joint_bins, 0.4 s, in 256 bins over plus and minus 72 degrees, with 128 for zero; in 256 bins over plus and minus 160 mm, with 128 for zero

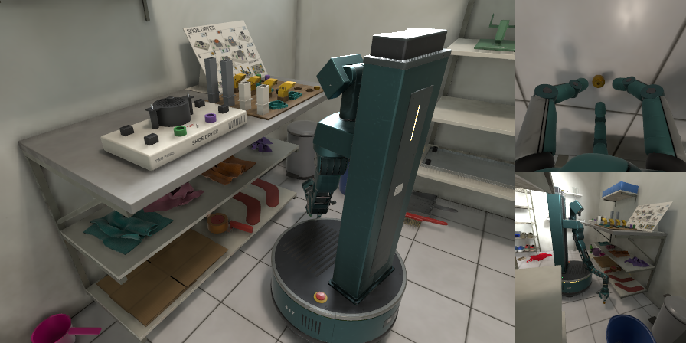R joints 41 21 61 -37 -63 -113, 385 -338 63, 0 0 -100, 11 99 0, 44, tips 0 -30 153, 26 15 152, -26 15 153. Torso joints 34. Base. Camera -515 821 1199, 67 -54 -50, -64 -77 -2

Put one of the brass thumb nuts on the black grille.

128 136 98 119 146 143 76 128 128 128 128 128 128 128 128 128 128 128 128 128
